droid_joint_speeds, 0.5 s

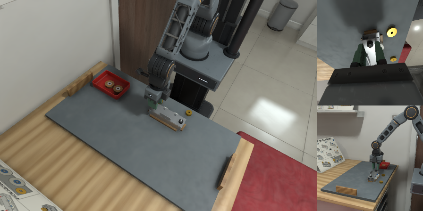R joints -3 26 114 0 39 -86, 473 23 85, 1 0 -100, -100 1 -1, 25. Torso joints 461. Camera 948 244 726, -57 -25 -78, -52 84 12

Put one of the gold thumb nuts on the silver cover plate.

[0.00, -0.26, 0.37, -0.01, -0.11, 1.25, 0.60, 0.000]
